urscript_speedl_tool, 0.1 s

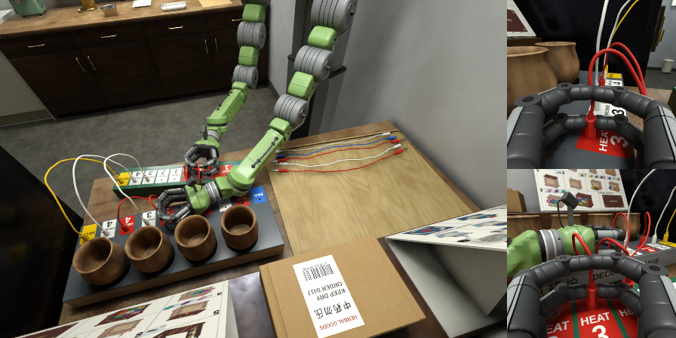R -206 584 511, -16 -1 -99, -99 -2 16, 0, tips 18 -4 128, 18 4 129, -18 11 127, -18 -10 127. L -293 584 355, -90 4 -43, -43 2 90, 0, tips 18 5 129, 18 -5 130, -18 -11 128, -18 10 128. Base. Camera 1544, -3 75 66, 100 4 0

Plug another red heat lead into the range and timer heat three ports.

speedl(in_tool([0.000, 0.000, 0.000, 0.00, 0.00, 0.00]), a=5) # right
rq_move(255) # right
set_thumb([0.000, 0.000, 0.000]) # right
set_index([0.000, 0.000, 0.000]) # right
set_middle([0.000, 0.000, 0.000]) # right
set_ring([0.000, 0.000, 0.000]) # right
speedl(in_tool([0.000, 0.000, 0.000, 0.00, 0.00, 0.00]), a=5) # left
rq_move(255) # left
set_thumb([0.000, 0.000, 0.000]) # left
set_index([0.000, 0.000, 0.000]) # left
set_middle([0.000, 0.000, 0.000]) # left
set_ring([0.000, 0.000, 0.000]) # left
set_base([0.000, 0.000, 0.00])
